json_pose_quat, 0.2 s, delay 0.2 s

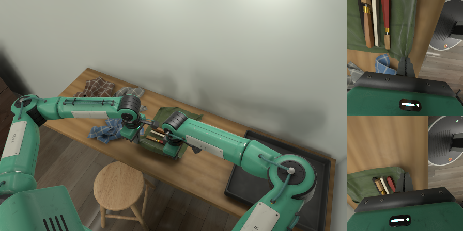R 529 -3 68, -3 0 -100, -100 -2 3, 3. L 522 173 69, -2 -1 -100, -100 0 2, 3. Base. Camera 133 -191 927, 53 26 -80, 44 -90 0
{"right": {"position": [0.529, -0.003, 0.068], "rotation": [0.010, 0.713, -0.701, -0.008], "gripper": 0.003}, "left": {"position": [0.522, 0.173, 0.069], "rotation": [0.011, 0.707, -0.707, -0.006], "gripper": 0.003}, "base": [0.000, 0.000, 0.000]}

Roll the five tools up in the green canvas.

{"right": {"position": [0.563, -0.003, 0.091], "rotation": [0.032, 0.712, -0.700, -0.031]}, "left": {"position": [0.557, 0.173, 0.092], "rotation": [0.034, 0.707, -0.705, -0.029]}}
